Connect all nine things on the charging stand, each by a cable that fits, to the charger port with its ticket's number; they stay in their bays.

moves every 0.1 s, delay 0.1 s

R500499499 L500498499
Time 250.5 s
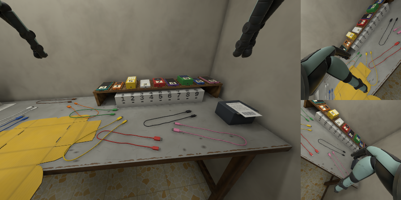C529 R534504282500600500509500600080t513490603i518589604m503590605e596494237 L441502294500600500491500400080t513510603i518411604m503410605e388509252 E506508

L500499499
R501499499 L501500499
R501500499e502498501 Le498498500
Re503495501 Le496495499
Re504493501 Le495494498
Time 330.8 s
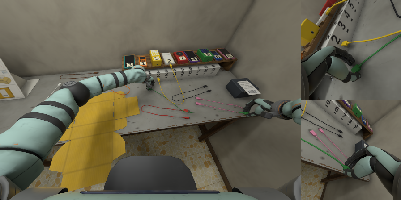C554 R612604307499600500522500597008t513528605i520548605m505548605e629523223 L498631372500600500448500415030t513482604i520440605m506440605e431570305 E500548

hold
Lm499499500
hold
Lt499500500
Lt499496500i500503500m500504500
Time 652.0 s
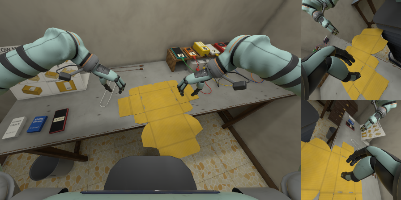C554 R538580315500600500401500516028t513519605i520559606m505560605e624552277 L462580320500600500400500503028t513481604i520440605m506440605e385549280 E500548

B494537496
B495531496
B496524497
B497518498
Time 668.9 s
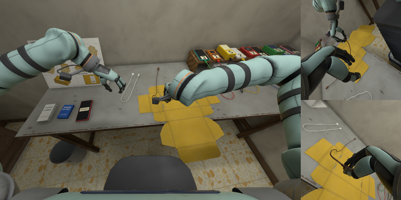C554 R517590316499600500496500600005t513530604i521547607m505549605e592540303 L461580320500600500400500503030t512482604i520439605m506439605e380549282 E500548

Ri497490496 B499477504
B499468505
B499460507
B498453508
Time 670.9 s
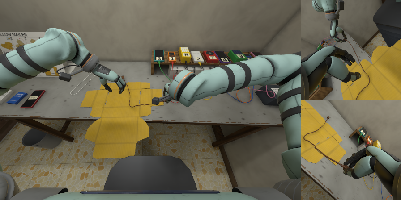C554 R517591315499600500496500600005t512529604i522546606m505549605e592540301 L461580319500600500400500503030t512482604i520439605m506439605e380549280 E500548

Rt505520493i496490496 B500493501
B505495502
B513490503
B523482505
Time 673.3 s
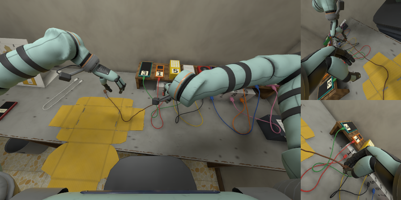C554 R518591315500600500496500600006t513529605i521546606m505549605e593540301 L462580319500600500400500503030t512482604i520439605m506439605e382549280 E500548

L492504509500497500500
L482509519500494500500
L474513526500491500500
L468516532500490500500
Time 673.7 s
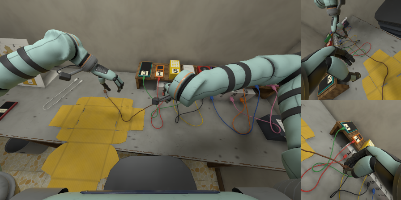C554 R518591315500600500496500600006t513529605i521546606m505549605e593540301 L458582324500600500400500499030t512482604i520439605m506439605e380550278 E500548

L466517535501489501500
L466517535501488501500
L467517535501488501500
L467517535501489501500
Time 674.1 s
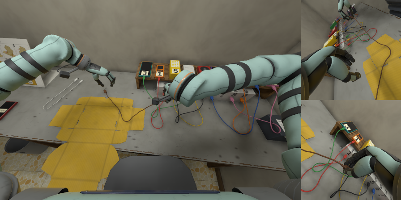C554 R518591315500600500496500600006t513529605i521546606m505549605e593540301 L441592341501600499402501480030t512482604i520439605m506439605e380555277 E500548

L467519534501489501500
L468521533501488501500
L471526531501486501500
L475531527501485501500
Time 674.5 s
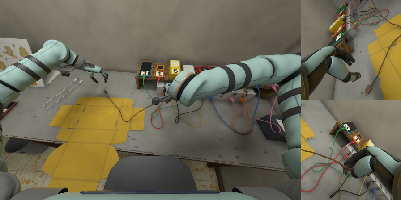C554 R518591315500600500496500600006t513529605i521546606m505549605e593540301 L428600355501600499406500465030t512482604i520439605m506439605e383559280 E500548

Rt503520492 L481530520501486501500
L487525513501489501500
L494514507
L499502502502498501500
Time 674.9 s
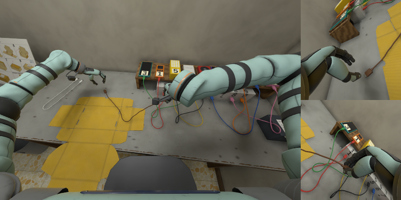C554 R518591315500600500496500600005t512529605i521546606m505549605e593540301 L418613364501600499415500447030t512482604i520439605m506439605e387565282 E500548

L501498499
hold
L501498499500500500500
hold
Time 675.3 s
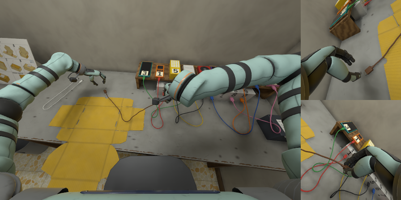C554 R518591315500600500496500600005t512529605i521546606m505549605e593540301 L418615365500600500416500446030t512482604i520439605m506439605e387566282 E500548

L502502498
L503509496
L505515495
L506519494
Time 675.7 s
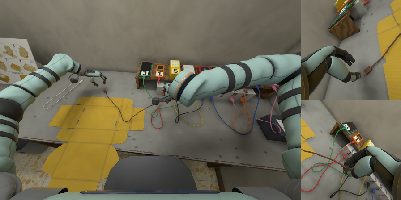C554 R518591315500600500496500600005t512529605i521546606m505549605e593540301 L418618364500600500416500446030t512482604i520439605m506439605e387568282 E500548

L505520494
L504518495
L503515496
L502512497e504504502
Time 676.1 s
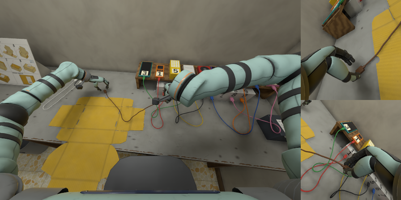C554 R518591315500600500496500600005t512529605i521546606m505549605e593540301 L420626363500600500416500446030t512482604i520439605m506439605e387572281 E500548

L501508498
L501505499
L501504499
hold
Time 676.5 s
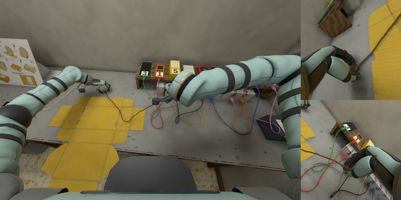C554 R518591315500600500496500600005t512529605i521546606m505549605e593540301 L420632362500600500416500446030t512482604i520439605m506439605e389574281 E500548

hold
Lt500497500i500502500m500502500
Lt500495500i500504500m500505500
hold
Lt500495500i500504500m500505500
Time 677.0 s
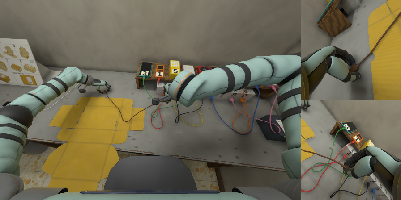C554 R518591315500600500496500600005t512529605i521546606m505549605e593540301 L420632362500600500416500446028t513481605i520441605m506441605e389574281 E500548

Lt500495500i500504500m500505500
L501499499t500495500m500505500
Lt500494499i500504500m500505500
Lt500494499i500504500m500505500
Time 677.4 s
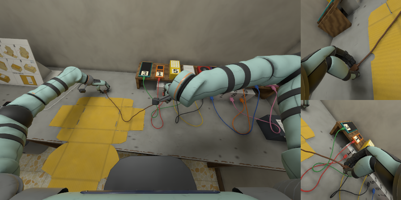C554 R518591315500600500496500600005t512529605i521546606m505549605e593540301 L420632362500600500416500446018t513477605i520446605m506447605e389574281 E500548

Lt500496499m500503500
Lt500499500i500504500m499500500
Lt501492498i499502499m499504498
Lt502484495i499505498m499508497
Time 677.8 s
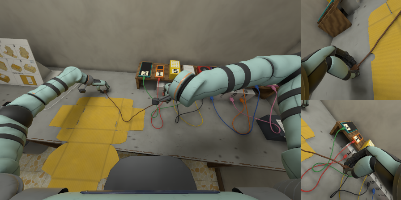C554 R518591315500600500496500600005t512529605i521546606m505549605e593540301 L420632362500600500416500446014t513476605i520449605m506450606e389574281 E500548

Lt502477492i498508497m499511495
Lt502478492
Li499509497
Lm500511495
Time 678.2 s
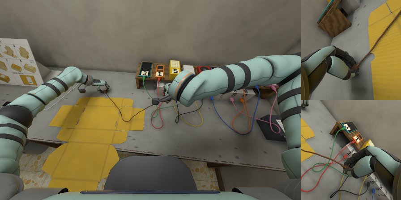C554 R518591315500600500496500600005t512529605i521546606m505549605e593540301 L420632362500600500416500446012t513474604i519449605m504450605e389574281 E500548

hold
R501498499500499500500 L501497499
R501495500500496500500 L501486499
R502491501500491500500 L502473498500501500500
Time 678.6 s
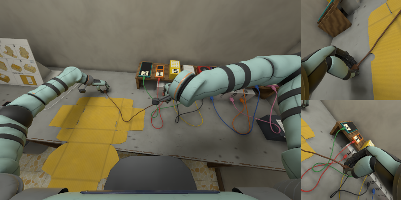C554 R518591315500600500495500600005t512529605i521546606m505549605e593540301 L420632362500600500416500446012t513474604i520449605m505450605e389574281 E500548

R503488501500487500500 L506462493500502500500
R504486501501484500500 L512456488500503500500
R504485502500483501500 L516455484500505500500
R504485503500483501500 L518456482500506500500
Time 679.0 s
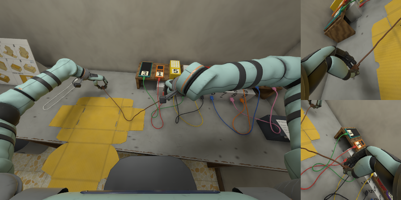C554 R518586316500600500477500597005t512529605i521546606m505549605e599541297 L423617360500600500414500448011t513474604i520449605m505450605e384566279 E500548

R504485503500483500500 L518457482499505499500
R504486503500483500500 L519456482499505499500
R505487503500483500500 L520457481499506500500
R506488503500483500500 L522459480499507500500
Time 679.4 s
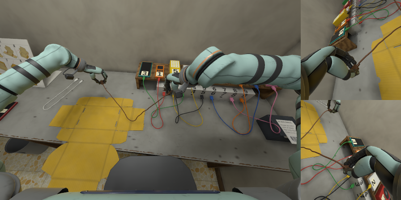C554 R520580318500600500452500588005t512529605i521546606m505549605e606542293 L431598352500600501411500455011t513474604i520449605m505450605e380557277 E500548

R505489504500483500500 L526464479500508499500
R506489504500483500500 L531469477500508499500e502484504
R506489503500483501500 L536475476499508499500
R507490504500483501500 L539479476499509499500t500480492i498510496
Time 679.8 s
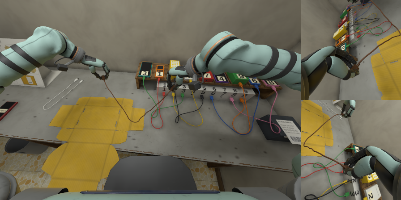C554 R522575320500600499430500572005t512529605i521546606m505549605e610543289 L442583343500600501406500466011t513474604i520449605m505450605e380549277 E500548

R507490504501483500500 L540481476499509500500
R507491504501483500500 L540482475500509500500
R507491504500483500500 L540482475500509499500
R506491503500484499500 L539483476499509499500
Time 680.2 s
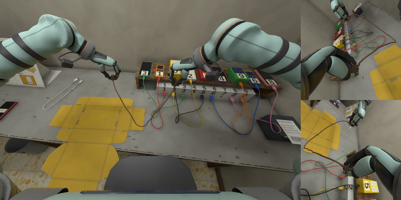C554 R525571322499600500414499551005t512529605i521546606m505549605e612545287 L459574333499600501402499478011t512474604i520449605m505450605e384545282 E500548

R505492503500486499500 L533486479499508499500
R504494503500489500500 L524489484500506499500
R502496501500494500500 L513493491
R500497499
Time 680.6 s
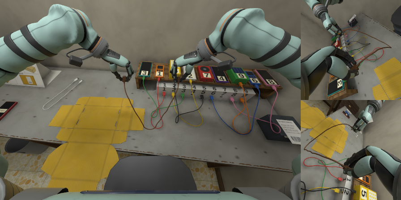C554 R527568324500600499405500531005t512529605i521546606m505549605e612546287 L474569324500600500400500490011t511474604i520450605m505450605e390543288 E500548

L500498498
hold
hold
hold
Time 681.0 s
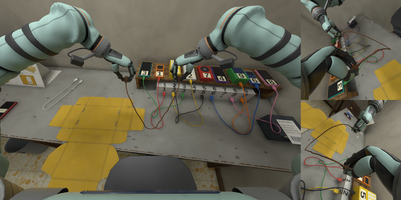C554 R527568324500600499405500530005t512529605i521546606m505549605e612546287 L475568324500600500400500490011t511474604i520450605m505450605e390542289 E500548

R500499499
R500500499 Lt503479493i498509497
hold
hold
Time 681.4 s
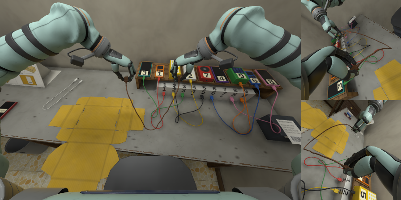C554 R527568324500600499405500530005t512529605i521546606m505549605e611546287 L475568324500600500400500490011t512474604i520450605m505450605e390542289 E500548

Rt505520492
hold
hold
B501498496
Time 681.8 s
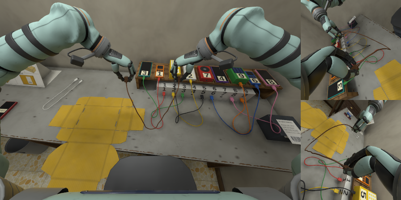C554 R527568324500600499405500530006t513529605i521546606m505549605e612546287 L475568324501600500400501490011t512474604i519449605m505450605e390542289 E500548

B505492484
B510484468
B515477454
L507499502 B518472443
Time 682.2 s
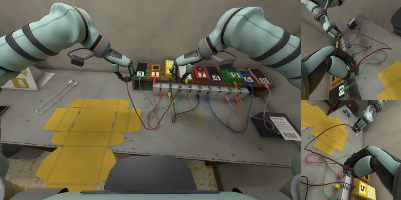C554 R528568325501600500405501530006t513530605i521546606m505549605e614546289 L475568324501600500400501490011t512474604i519449605m505450605e393543290 E500548

B519469437
B519467435
B519469437
B517473445
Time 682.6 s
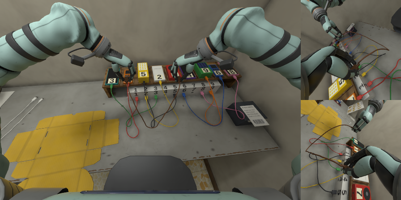C554 R527569324500600499405500530006t513530605i521546606m505549605e611546286 L475568324500600500400500490011t512474604i519449605m505450605e390542288 E500548

Lt501480492 B513479457
B508486472
hold
hold
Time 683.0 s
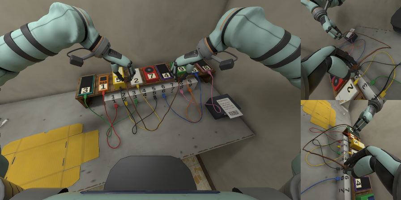C554 R526569324499600499405500530006t513530605i521546606m505549605e610546286 L474568323500600500400500490011t512474604i519449605m505450605e388542287 E500548

hold
hold
hold
hold
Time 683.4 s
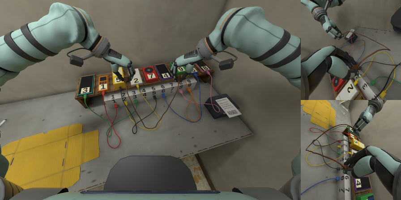C554 R527568324500600500405500530006t513530605i521546606m505549605e613546288 L475568324501600500400501490011t512474604i519449605m505450605e391542289 E500548

hold
hold
hold
hold
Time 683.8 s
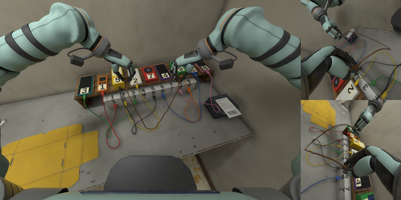C554 R527568324500600499405500530006t513530605i521546606m505549605e611546287 L475568324500600500400500490011t512474604i519449605m505450605e390542289 E500548

hold
hold
hold
hold
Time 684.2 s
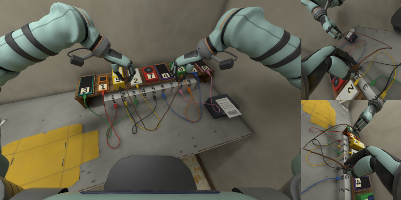C554 R527568325500600499405500530006t513530605i521546606m505549605e612546287 L475568324501600500400501490011t512474604i519449605m505450605e390542289 E500548

Rt503520492m499493497
hold
hold
R504501496500497500500 L511505501500499500500
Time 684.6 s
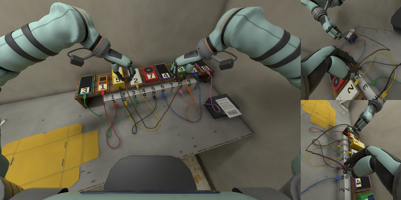C554 R527568324500600499405500530005t513530605i521546606m505549605e612546287 L475568324501600500400501490011t512474604i519449605m505450605e390542289 E500548

R509504492501494500500 L523513502500498500500
R513507490501492500500 L534519504500497500500
R516508488500490500500 L540523505500496500500
R517509487500489500500 L543524505501496500500
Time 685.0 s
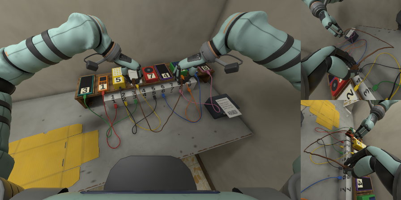C554 R531571321500600501402500520005t512530605i521546606m505549605e616548283 L486575326500600499401500487011t512474604i519449605m505450605e400547296 E500548

R516509487500490500500 L542524505501496500500
R515509487499490499500 L542524504501496499500
R515508487499489499500 L542524504501496499500
R515508487500489500500 L542524505501496499500
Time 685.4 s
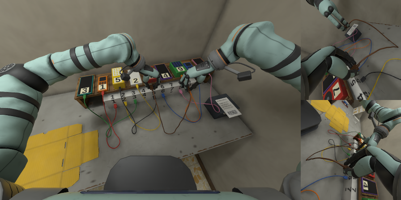C554 R539576316500600500400500504005t512530605i521546606m505549605e620551277 L505587329500600499402500481011t512474604i519449605m505450605e415553304 E500548

R516509487500489500500 L542525505501496499500
R515509487500489500500 L541526505501496500500
R515508488500490500500 L540527505501497500500
R515509487499490499500 L539528505501497499500
